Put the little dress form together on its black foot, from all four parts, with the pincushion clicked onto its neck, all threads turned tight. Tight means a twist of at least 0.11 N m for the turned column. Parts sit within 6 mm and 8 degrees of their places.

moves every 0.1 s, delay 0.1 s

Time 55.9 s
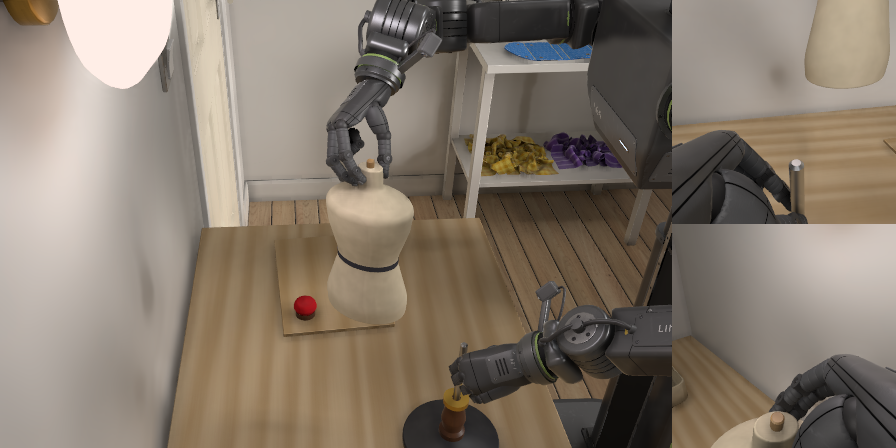C536 R514611435524582448410500457022t513521604i520554605m505557605r491536547l482535543e548600536 L547678415480581555595502532000t513470604i514454605m506462553r492464547l482465542e631603365

R505498500500499500500 Lt500492498i501508497
R510497497 L502497500t501500500i500501500
R517496493500497500500e501493496 L504490495t500501500i500499500e500499500
R524495489500496500500e500486494 L506481488t500501500i500498500e519493503
R532494485500494501500e502479494 L506471477t500502500i500498500e517494503
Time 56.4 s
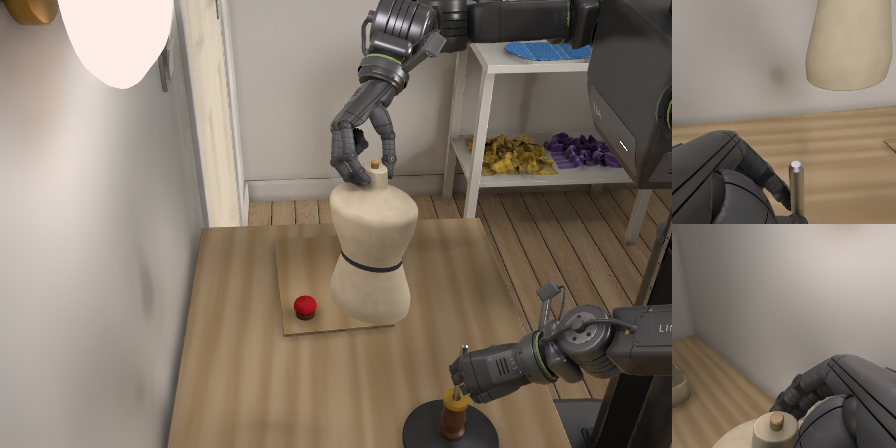C536 R517610433526582448411500455022t513521604i520554605m505557605r491536547l482535543e548598536 L547677414480581555595502532002t513472605i514453606m506462553r492464547l482465542e633601365

R537494482501493501500e504473493 L505464468t500505500i499493500m500500502r500500501l500501501e525474504
R535496483501493500500e504476491 L501467467500500500500t500510500i499488500m500503504r500503503l500502504e513470503
R529498486501494500500e504479492 L497475470t500514500i499484500m500500505r500501505l500501503
R524499489500495500500e503485492 L492482474t500517500i500482500m500502505r500501503l501502503
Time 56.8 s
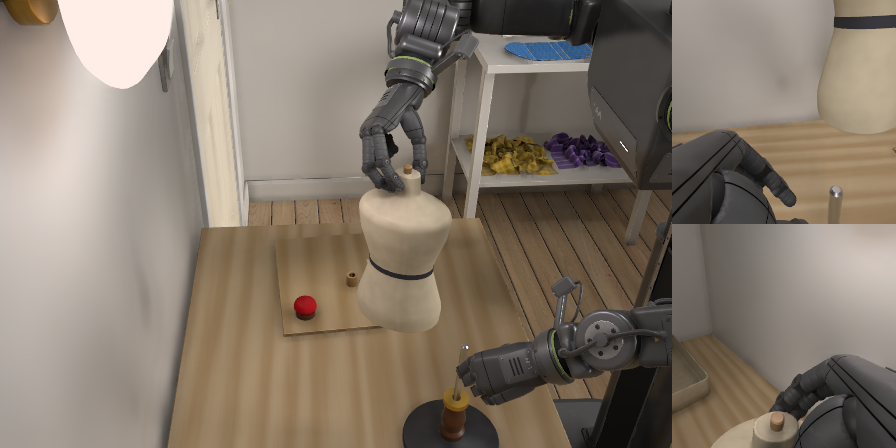C536 R527609427528582451414500449022t513521604i520554605m505557605r491536547l482535543e549590533 L548667404480581555595502532011t513478605i513445606m506464555r492466549l482466545e640593366

R521500490500495500500e503487493 L490487475t500518500i500482500m500500505r500500502l501501504e488477501
R522499490500495500500t502514496i499494498e504487492 L489488475499499500500t500511500m500500505r500499503
R527500488500495500500e505483489 L486486467499499499500
R532500485500494500500e506484487 L483484459r500500503
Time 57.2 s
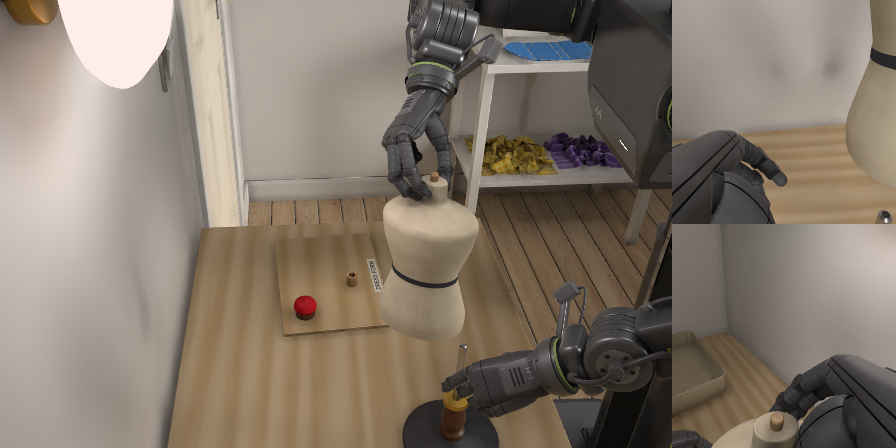C536 R534609423531582453417500445022t513521604i519554605m505557605r491536547l482535543e550586531 L545664396480582555595501532039t513496605i513425606m506464561r492466553l482467549e637588366

R533502484501494500500e506489485 L484483461l500500501
R530504486501494500500e505495485 L487485468
R522505490e504498488 L492489480
R515505494500497500500 L496493490
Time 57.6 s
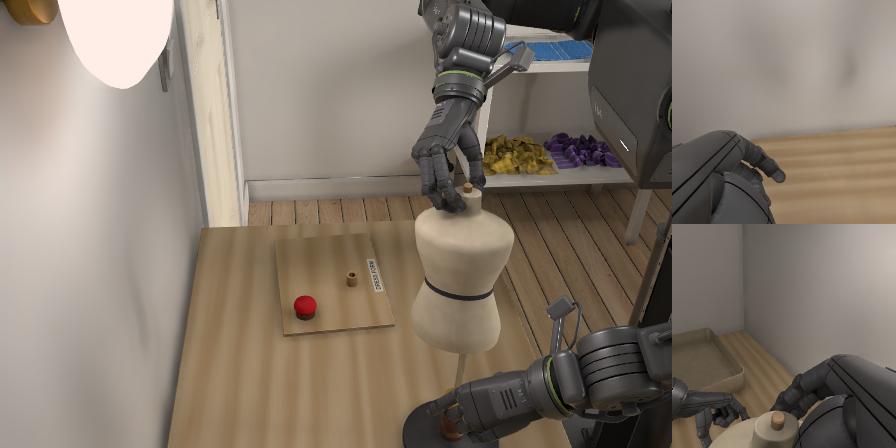C536 R543610418534583456420500439022t513522604i519555605m505558605r491536547l482535543e552583527 L540659383481582554595500532040t513497605i513424606m506463562r492466555l482467550e638592365

hold
R506501500
hold
hold
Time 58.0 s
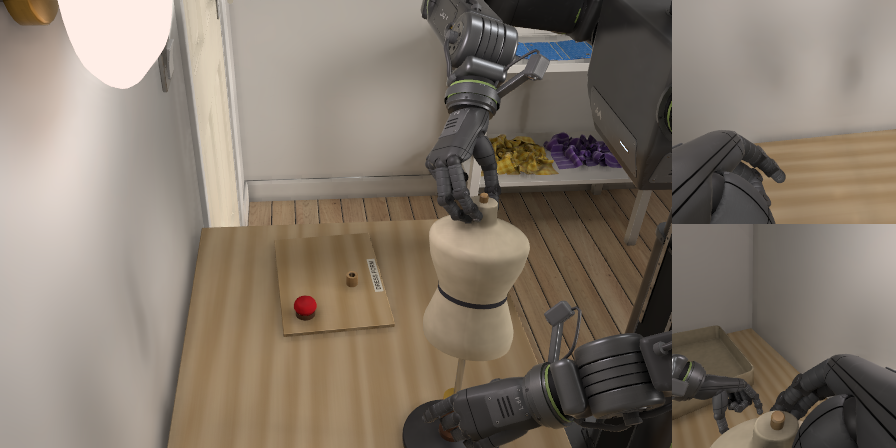C536 R546612417535583456422500438022t513522604i519555605m505558605r491536547l482535543e552583526 L539658382481582554595501532040t513497605i513424606m506463562r492466555l482467550e638592365

hold
hold
hold
R500500502t500513496
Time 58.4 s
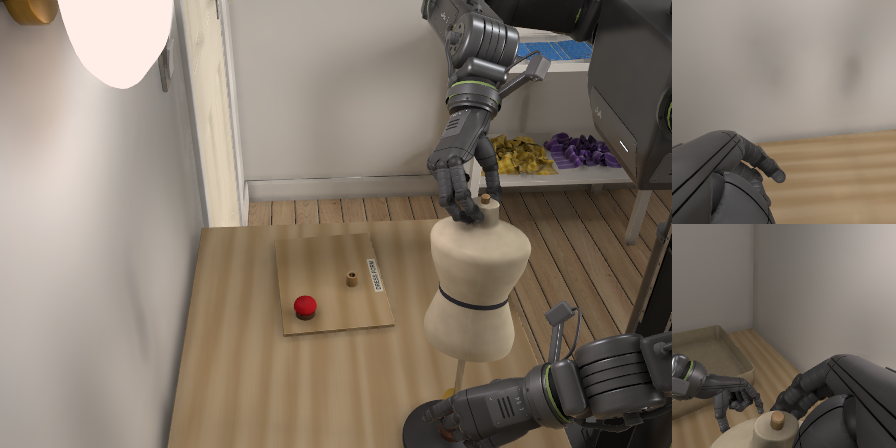C536 R546612416535583456422500438022t513522604i519555605m505558605r491536547l482535543e552583526 L539658382481582554595501532040t513497605i513424606m506463562r492466555l482467550e638592365

hold
R499501502
R499502502
R499502502
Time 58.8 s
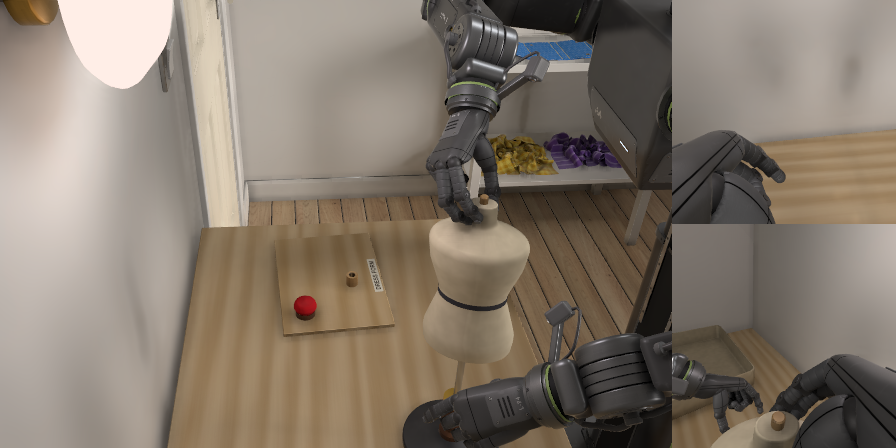C536 R546612417535583456422500438022t512522604i519555605m505558605r491536547l482535543e552584527 L539658382481582554595501532040t513497605i513424606m506463562r492466555l482467550e638592365

R499502502
R499501502
R499502502
R500504502
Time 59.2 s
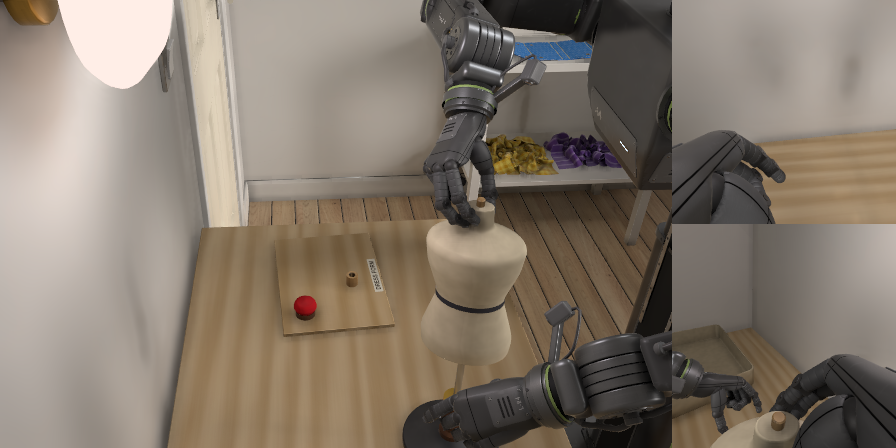C536 R545613417535583456422500438022t512522604i519555605m505558605r491536547l482535543e552584527 L539658382481582554595501532040t513497605i513424606m506463562r492466555l482467550e638592365

R501505501
R501506501
R502506501
R501506502
